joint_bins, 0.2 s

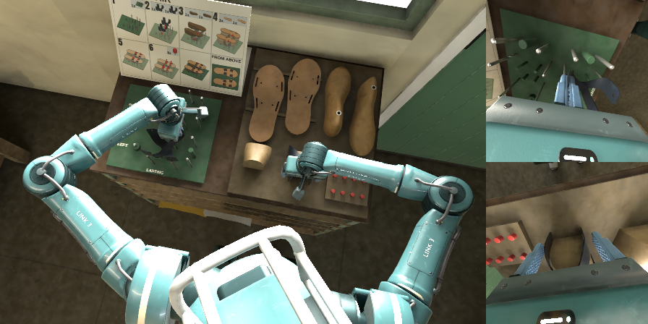R joints 87 25 -106 104 -98 74 -103, 405 -63 896, 0 0 -100, -6 100 0, 92. L joints 90 62 -99 102 -91 82 -51, 453 318 959, -1 0 -100, -100 1 1, 2. Torso joints 438. Base. Camera 137 66 1951, 25 5 -97, 19 -98 0

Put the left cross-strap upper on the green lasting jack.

128 128 128 128 128 128 128 120 128 128 128 128 128 128 128 32 128 128 128 128
